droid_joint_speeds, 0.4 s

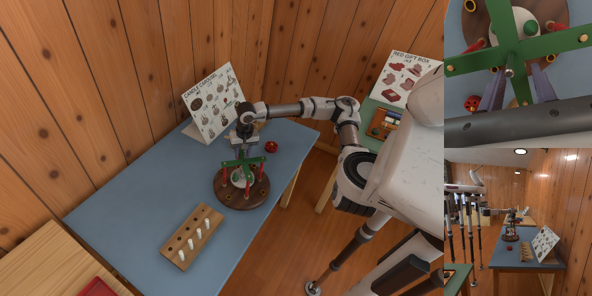R joints 73 93 -89 116 -87 90 88, 665 -109 183, 0 0 -100, 70 71 0, 38. Torso joints 665. Base. Camera 310 548 990, 40 -57 -72, -82 -58 0

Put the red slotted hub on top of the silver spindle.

[0.04, 0.09, 0.13, -0.03, 0.14, 0.08, -0.05, 0.29, 0.000, 0.000, 0.000, 0.000]
